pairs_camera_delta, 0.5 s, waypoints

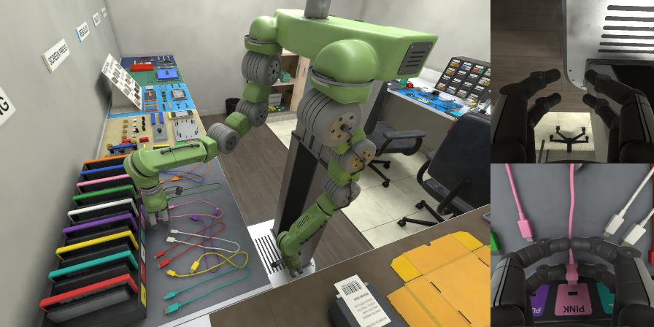R -292 199 778, -1 78 62, 33 59 -73, 0, tips 18 -8 132, 18 5 132, -18 13 130, -18 -15 131. L 223 493 1048, 21 70 68, -35 -60 72, 30, tips 18 23 147, 18 -23 147, -18 -23 147, -18 23 147. Base. Camera 1495, 4 -78 -63

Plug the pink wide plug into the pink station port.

R: position x=-5 y=+0 z=-2 rotation rx=-0.2 ry=+0.1 rz=+0.0 thumb thumb_x=+0 thumb_y=+11 thumb_z=-8 index index_x=+0 index_y=-17 index_z=-12 middle middle_x=+0 middle_y=-14 middle_z=-7 ring ring_x=+0 ring_y=+14 ring_z=-8 | L: position x=+0 y=+0 z=+0 grip=+1 thumb thumb_x=+0 thumb_y=+0 thumb_z=-1 index index_x=+0 index_y=+0 index_z=+0 middle middle_x=+0 middle_y=+0 middle_z=+0 ring ring_x=+0 ring_y=+0 ring_z=+1 | base forward=-1 left=+0 turn_left=+0.0
